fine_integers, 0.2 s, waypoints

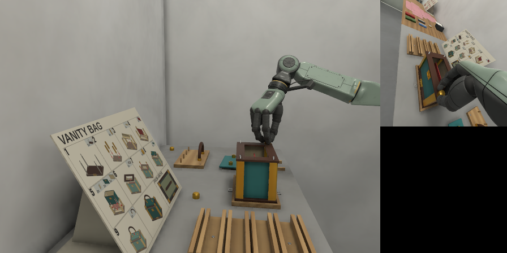R 672 -14 156, 0 0 -100, 65 76 0, 12, tips 19 39 148, 31 70 150, 7 70 149, -13 50 69. Base. Camera 746 967 373, 19 -97 -18, -98 -19 -1
67216,-1375,15632,-10782,-29465,19,1199,1886,3881,14829,3123,6962,15023,731,7018,14898,-1335,4990,6897,0,0,0

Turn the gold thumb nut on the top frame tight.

67222,-1375,15522,-15377,-27347,9,0,2183,5348,14427,2927,6065,14724,712,6394,14627,-1332,5001,6863,-4,0,-3
